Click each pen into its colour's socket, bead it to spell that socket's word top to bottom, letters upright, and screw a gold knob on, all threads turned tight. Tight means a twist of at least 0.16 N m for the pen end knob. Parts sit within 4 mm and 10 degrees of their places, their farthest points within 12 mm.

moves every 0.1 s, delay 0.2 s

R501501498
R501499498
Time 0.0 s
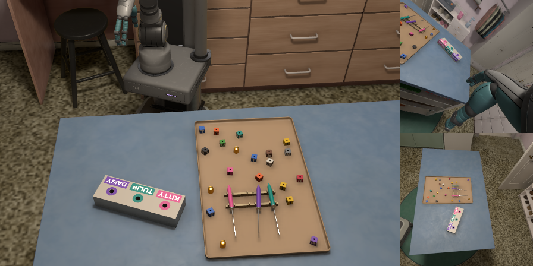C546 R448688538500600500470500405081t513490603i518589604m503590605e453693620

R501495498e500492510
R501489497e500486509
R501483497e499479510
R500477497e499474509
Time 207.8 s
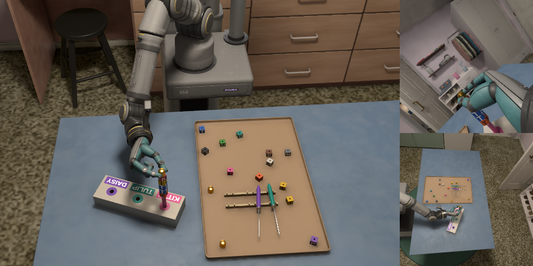C546 R477705422579503438438501421001t512530604i513550606m505538552e476655526

R501500502500514501500
hold
R500501501500504500500
hold
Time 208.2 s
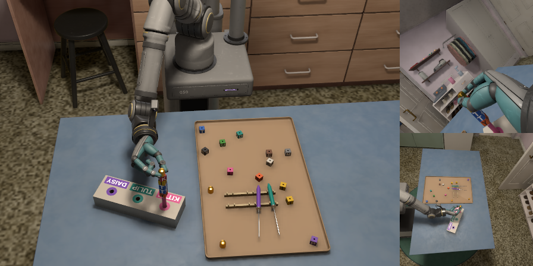C546 R477705422571504430430500429001t512530604i513550606m505538552e478654527

hold
hold
hold
R500500501500508500500
R501500501500514500500
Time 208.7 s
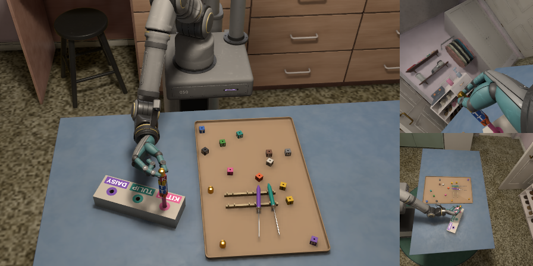C546 R477705422569503428428500431001t512530604i513550606m505538552e479653528

R501500502500514500500
hold
hold
Rt505529484i507466480
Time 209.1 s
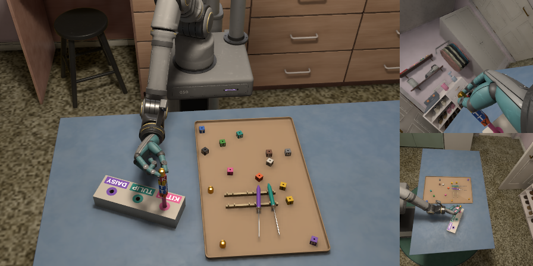C546 R477705422561503421420500439001t512530604i513550606m505538552e481652528

hold
hold
R501500501500508500500
R502500502500515500500
R502500502500515500500
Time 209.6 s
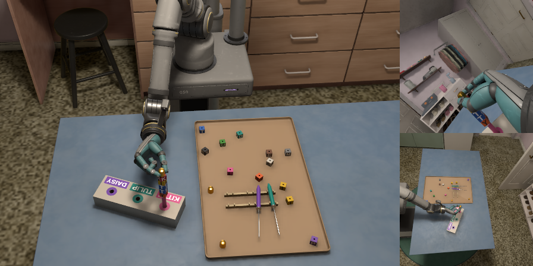C546 R477705422559503419419500441002t512530604i513550606m505538552e482651528

hold
hold
hold
hold
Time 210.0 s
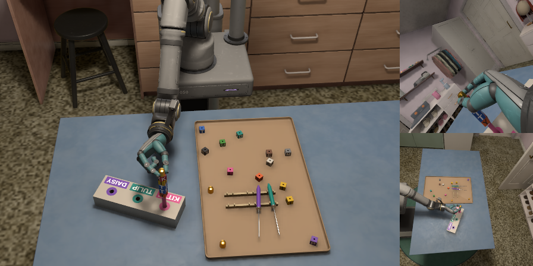C546 R478705422548504412412500452001t512530603i513550606m505538552e486650529

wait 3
R499500501
hold
hold
R500500501499508500500
R501500502499515500500
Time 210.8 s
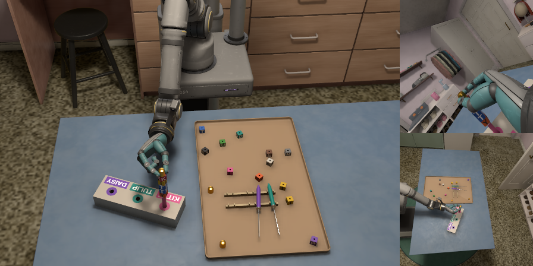C546 R478705422547504412412500453001t512530603i513550606m505538552e486650529

R501500502500515500500
hold
hold
hold
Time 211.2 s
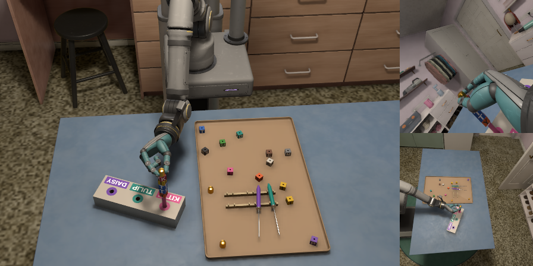C546 R478705422536503407407500464001t512531603i513551606m505538552e488650528

hold
hold
R501499501499508500500
R502500502499514500500
R502500502500514500500
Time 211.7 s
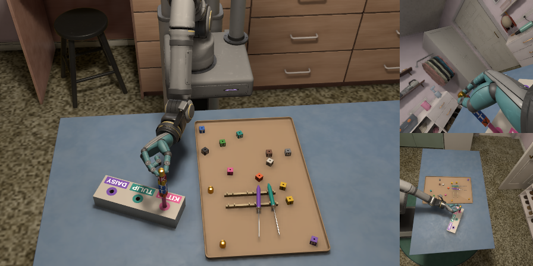C546 R478705422534504406406500466001t512531603i513551606m505538552e489650528

R501500502500510500500
Rt506528486
hold
R499500501
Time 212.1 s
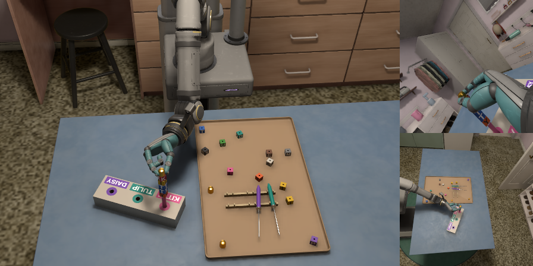C546 R478705422522504403403501478001t512531603i513551606m505538552e492651527

hold
R500500501500503501500
R501500501500509501500
R501500501500511500500
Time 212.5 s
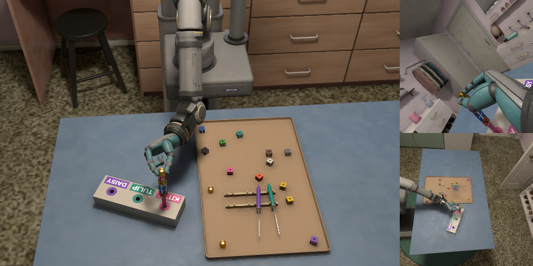C546 R478705422521504402402500479001t512531603i513551606m505538552e492651527

R501500501500509500500
hold
hold
hold
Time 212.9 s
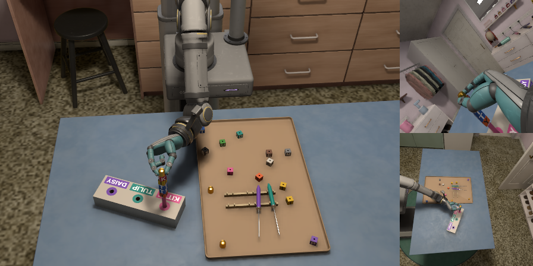C546 R478705422512504401401500488001t512530603i513551606m505538552e494652526

hold
R500499501499506500500
R501499501499511500500
R502500501500511500500
R501500502500508500500
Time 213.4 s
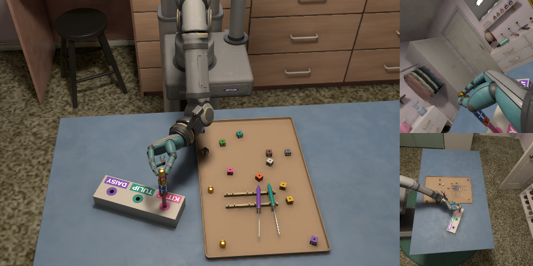C546 R478705422509504400400500491001t512530603i513551606m505538552e495652526

hold
hold
hold
hold
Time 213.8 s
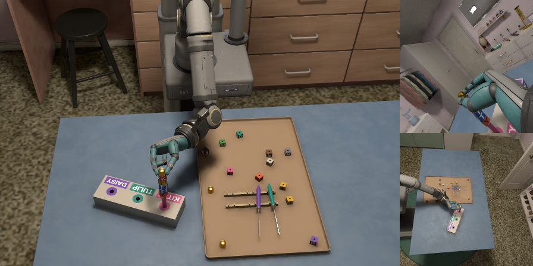C546 R478705422501504400400500499001t512530603i513551606m505538552e497653525

R499500501500497500500t503515494i503481492
R498500501500495500500t499500500i500499500
R498500501500494500500t500499500i500501500
R498500501500494500500t500499500i500501500
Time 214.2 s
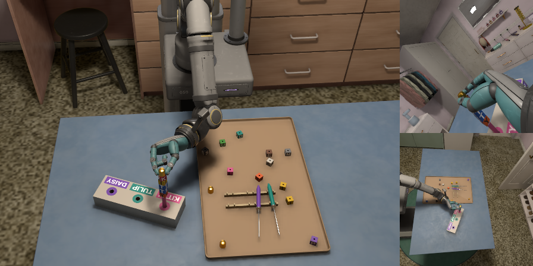C546 R478705422502504400400500498002t512530603i513551606m505538552e497653525

R499501501500494500500t501499500i500501500
R499501500500494500500t501498500i500502500
R498502500500489500500t501494500i500504499m500499504
R496501499500483500500i500503499
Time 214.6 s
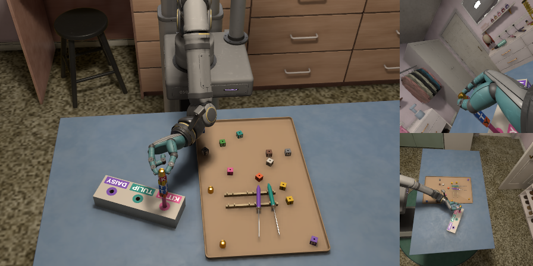C546 R478704423508503400400500492006t512527604i513554606m505538552e495652526

R495501499500478500500t501497500i500501499m500499506
R494502500500475500500m500500504
R495502500501475500500t500500501m500501503
R496503500501476500500m500501503
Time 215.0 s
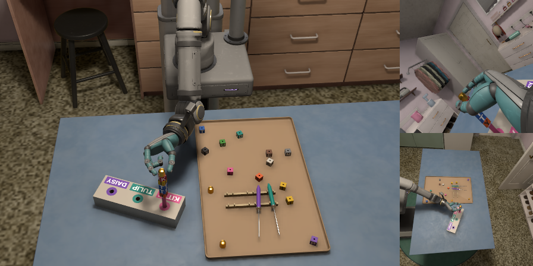C546 R478704422526503403403500474011t513523604i513557605m505536558e492651527

R497502500501482500500m500500502
Rm500500502
hold
Rm500500501
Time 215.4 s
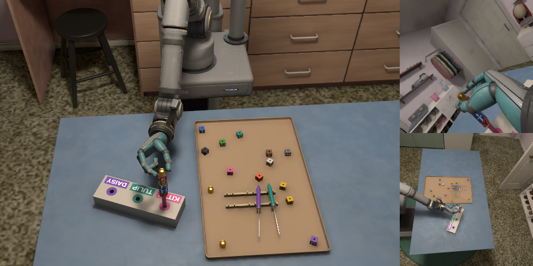C546 R477705422549504413413500451012t513523605i513556605m505537561e485650529

Rm500500501
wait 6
R500502499
hold
R501502499
hold
hold
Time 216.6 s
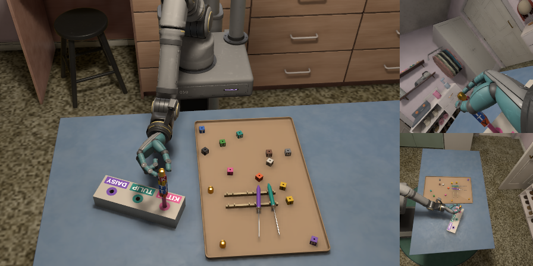C546 R477705422550504413413500450012t513523605i513556605m505537562e485650529

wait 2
R499502499t500506500i500496500
hold
Rt500506500i500495500
Rt500506500i500495500
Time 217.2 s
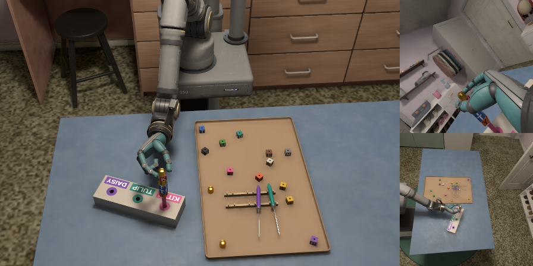C546 R478705422550504413413500450008t513525605i513555605m505537562e485651528

Rt501506498i501494498
Rt502519492i503482493m500500498
Rt504530484i506472485m500500497
Rt504532482i506470483
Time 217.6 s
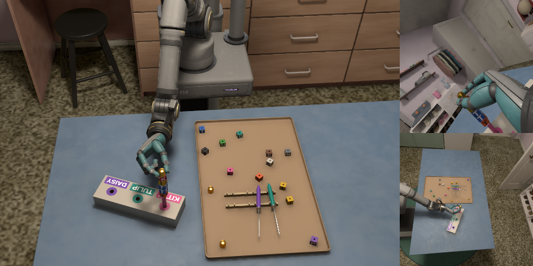C546 R477705422550504413413500450003t513529605i513552605m505537562e485651528

R500501500500503500500t504532483i506469483m500500497
R501501501500508500500i506470483
R501501501500510500500m500500497
R501501501500508500500t504532482
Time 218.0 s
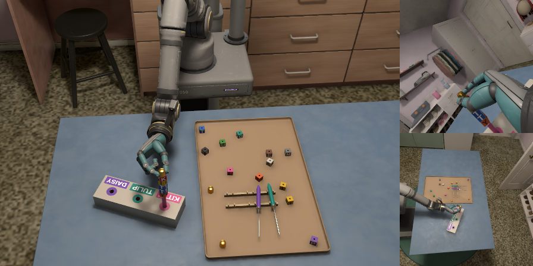C546 R478705422548504413412500452002t513530604i514551605m505537558e485651528

hold
Rm500500498
hold
hold
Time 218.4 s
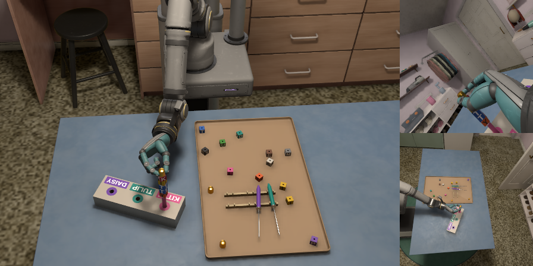C546 R478705422541504409409500459001t513530604i514551605m505537556e488650528

R501501500499506500500t504531483m500500498
R501501501499511500500
R502501501500511500500
hold
